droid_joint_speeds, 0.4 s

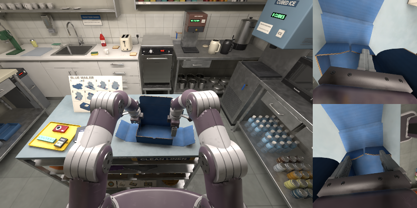R joints -10 40 17 83 0 41 -75, 504 -114 966, -1 0 -100, -99 10 1, 85. L joints -7 40 19 83 -1 23 -88, 566 126 965, 27 -3 -96, 96 -9 27, 0. Torso joints 769. Base. Head 0 43. Camera 19 0 1650, 73 0 -69, 0 -100 0

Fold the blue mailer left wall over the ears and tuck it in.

[0.00, -0.01, 0.00, 0.01, 0.00, -0.01, 0.00, 0.09, 0.11, -0.28, 0.02, 0.20, 0.02, -0.02, 0.30, 0.65, 0.000, 0.000, 0.000, 0.000, 0.00, 0.00]
